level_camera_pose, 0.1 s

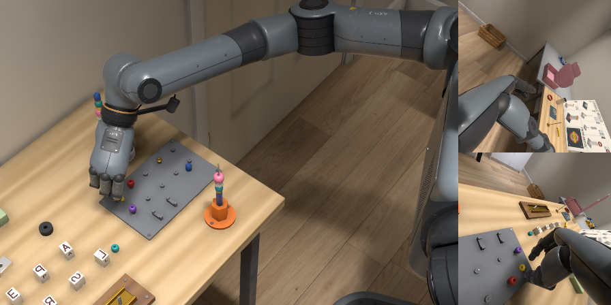R -211 1048 776, -14 99 5, -21 2 -98, 9, tips 17 29 124, 25 64 125, 6 44 75, -13 40 67. L 48 756 215, -85 27 46, 34 -39 86, 96, tips 17 13 122, 29 -106 123, 6 -107 125, -18 -107 121. Base. Camera 1099, 0 77 63, 100 0 0
R447762444486599505479502402009t500500500i500500500m500500500r500500500 L512689304415527546534461586096t500500500i500500500m500500500r500500500 B500500500

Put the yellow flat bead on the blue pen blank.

R447762444484599504488502401008
